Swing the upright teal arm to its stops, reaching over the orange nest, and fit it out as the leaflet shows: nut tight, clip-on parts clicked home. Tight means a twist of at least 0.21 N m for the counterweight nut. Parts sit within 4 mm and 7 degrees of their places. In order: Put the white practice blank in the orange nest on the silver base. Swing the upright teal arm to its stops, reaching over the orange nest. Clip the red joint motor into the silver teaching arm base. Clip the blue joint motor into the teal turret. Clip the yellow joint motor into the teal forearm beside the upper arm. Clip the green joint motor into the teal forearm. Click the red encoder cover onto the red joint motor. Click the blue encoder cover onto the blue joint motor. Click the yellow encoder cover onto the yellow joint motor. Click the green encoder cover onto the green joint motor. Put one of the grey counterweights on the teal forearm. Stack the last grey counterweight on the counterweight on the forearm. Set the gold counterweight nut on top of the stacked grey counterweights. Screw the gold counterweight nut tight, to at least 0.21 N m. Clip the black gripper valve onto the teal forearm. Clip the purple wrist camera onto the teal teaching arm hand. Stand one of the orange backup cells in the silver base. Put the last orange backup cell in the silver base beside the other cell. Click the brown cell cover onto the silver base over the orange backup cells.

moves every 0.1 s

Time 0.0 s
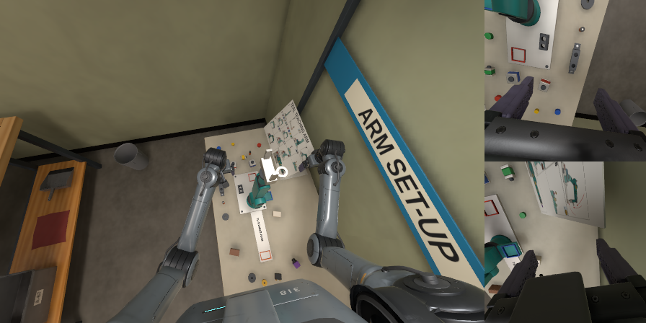C569 R585697316500600500598500518094e565651228 L473696307500600500402500482094e449647220

R500500500500500500460
R498503496
R494509490500499500500
R486519479500493500500
R479528469500483500500
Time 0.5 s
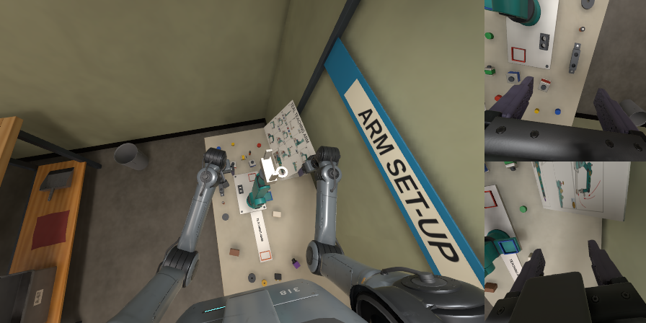C569 R584702311500600500596500527063e568651224 L477695308500600500402500481094e454647221

R475534461500475500500
R473537458500471500500
R473537458500467500500
R473537458500465500500
R473538458500465501500
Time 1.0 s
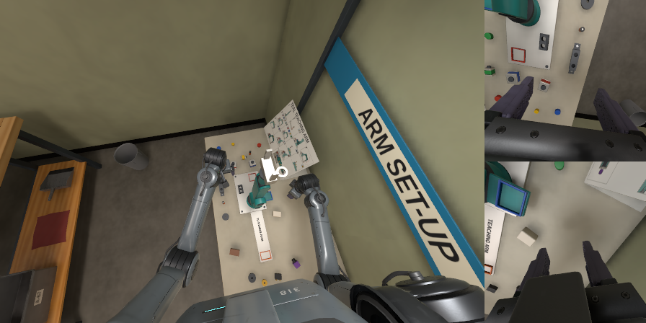C569 R565723286501600500564500576054e565650200 L473696307500600500402500482094e449647220

R473538458500465501500
R473539460500465500500
R474541461500467500500
R479540466500473501500
R484537474500479501500
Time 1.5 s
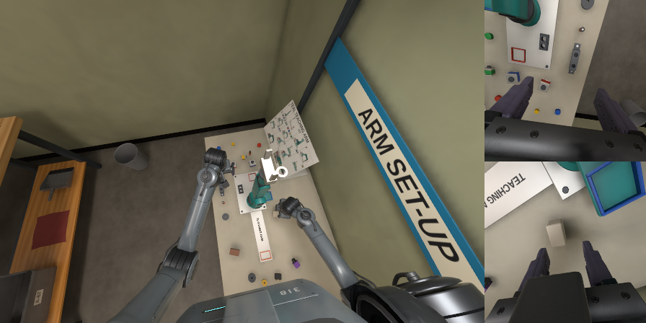C569 R551745265500600500510500599054e584646194 L473696307500600500402500482094e449647220

R490529485500486501500
R496520494500493500500
R499511499500497500500
hold
hold
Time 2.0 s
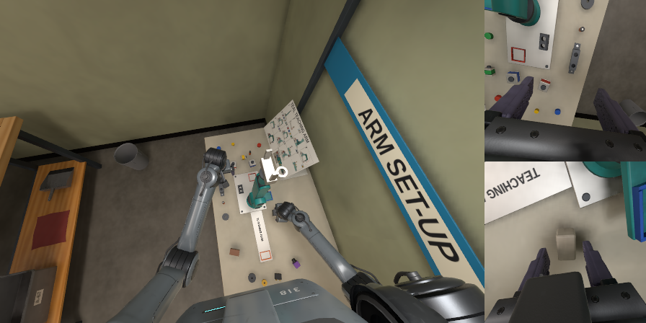C569 R549753263500600500500500600054e587646199 L473696307500600500402500482094e449647220

R501500500
hold
R501503500500502500500
R501507501500505500500
R501512501500507500500
R501516501500509500500
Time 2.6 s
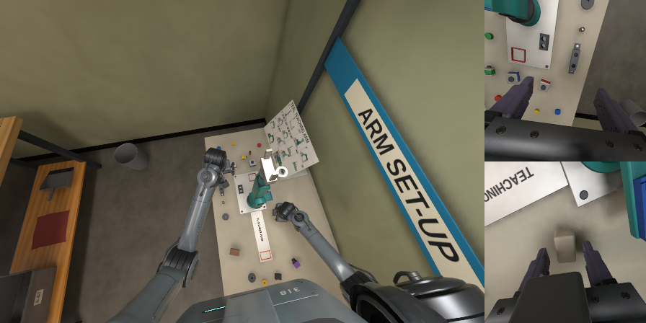C569 R550756263500600500506500600054e585647200 L473696307500600500402500482094e449647220

R501515501501508500500
R500510501
R500505500
hold
hold
R500500500500500500465
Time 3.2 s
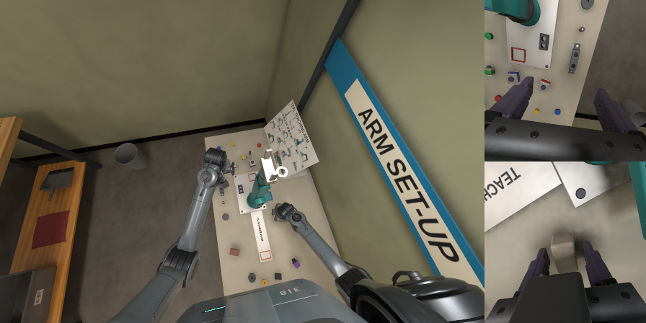C569 R550761263500600500513500599054e583648202 L473696307500600500402500482094e449647220

hold
hold
hold
hold
hold
hold
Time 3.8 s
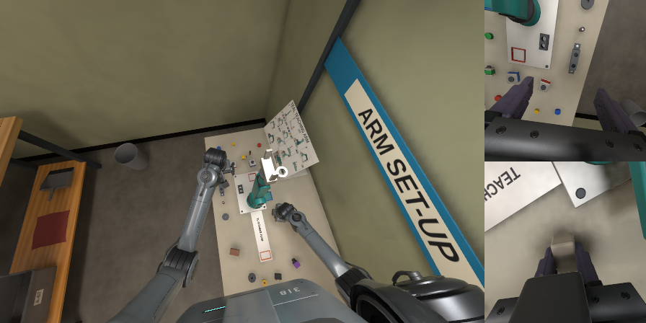C569 R550761263500600500513500599031e583648202 L473696307500600500402500482094e449647220

hold
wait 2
R500491500e499499493
R499481497
R495473484499497500500
R490470469500494500500
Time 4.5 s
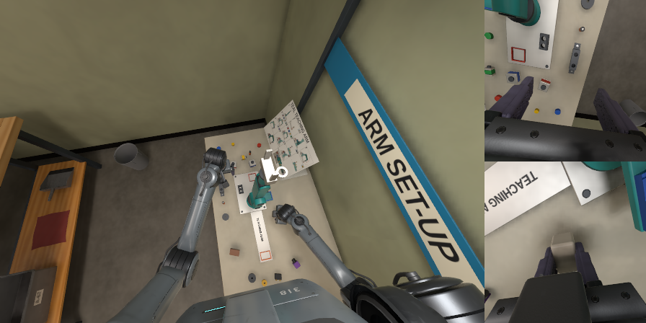C569 R553751261500600500509500600031e589646198 L477695308500600500402500481094e454647221

R485478454500492500500
R481489445500491500500
R479497442500491500500
R480501442500490500500
R480504442500490500500
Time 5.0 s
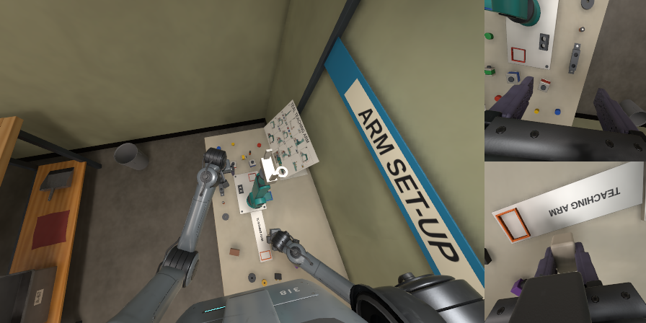C569 R538748229500600501493499600031e596639187 L473696307500600500402500482094e449647220

R481506444499491500500e502497495
R483509451499493500500
R486510461500495500500
R492511478500496500500
R497511490
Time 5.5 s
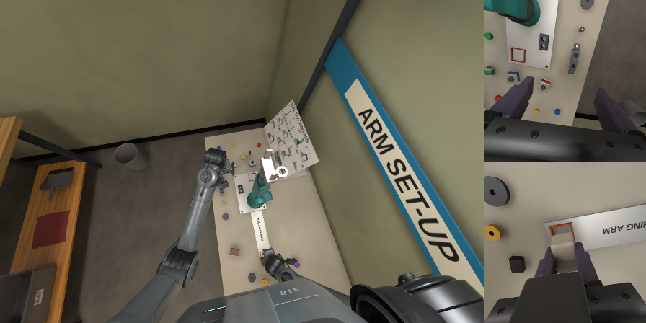C569 R531753208500600500482500598031e595639185 L473696307500600500402500482094e449647220

R499506497
hold
hold
R500505501
R499509500
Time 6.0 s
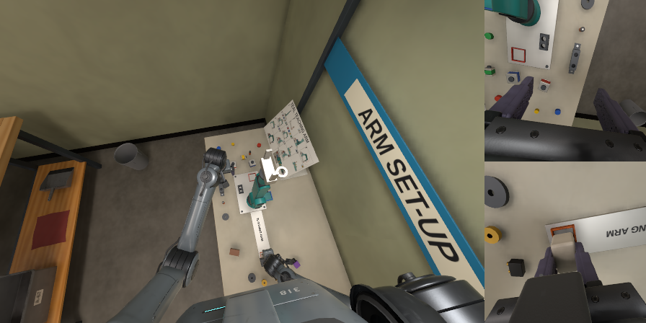C569 R530755208500600500482500598031e593640185 L473696307500600500402500482094e449647220

R499508500
R500507500
R500507501
R500507500
hold
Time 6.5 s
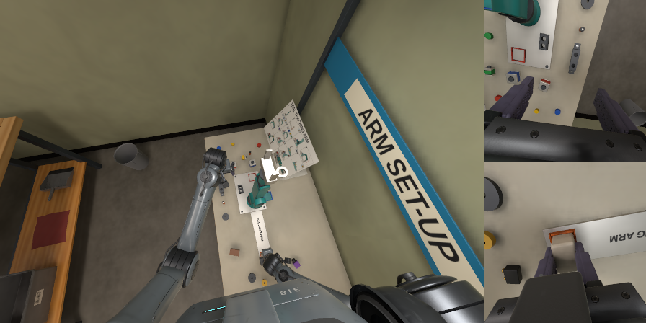C569 R530759208500600500482500598031e590641186 L473696307500600500402500482094e449647220

R500501500
hold
hold
R500501500500500500514
hold
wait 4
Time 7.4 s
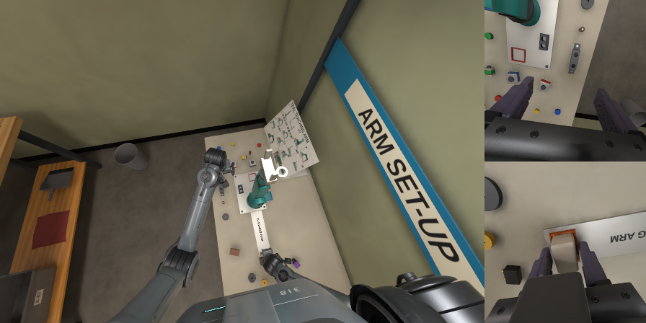C569 R530760208500600500482500598045e590641186 L473696307500600500402500482094e449647220

R500495500 L498501496
R500486500 L495504489
R500471499 L489510476
R500453499 L482515462
R500447499 L477519452
